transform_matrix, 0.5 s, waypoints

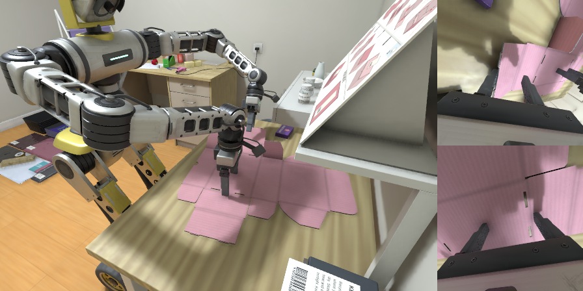R 485 -46 15, 1 0 -100, 9 -100 0, 95. L 461 253 41, 5 -48 -88, 8 -87 48, 51. Base. Camera 666 -561 473, -33 79 -52, 92 38 -1
right matrix: 0.996 0.086 0.009 0.485 0.086 -0.996 0.001 -0.046 0.009 0.000 -1.000 0.015; gripper: 0.095
left matrix: 0.996 0.082 0.047 0.461 0.095 -0.872 -0.481 0.253 0.002 0.483 -0.875 0.041; gripper: 0.051
base: 0.000 0.000 0.000

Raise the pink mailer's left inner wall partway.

right matrix: 0.996 0.086 0.002 0.483 0.086 -0.996 0.001 -0.046 0.002 0.000 -1.000 0.004; gripper: 0.096
left matrix: 0.996 0.089 0.014 0.468 0.090 -0.982 -0.163 0.184 -0.001 0.164 -0.986 0.056
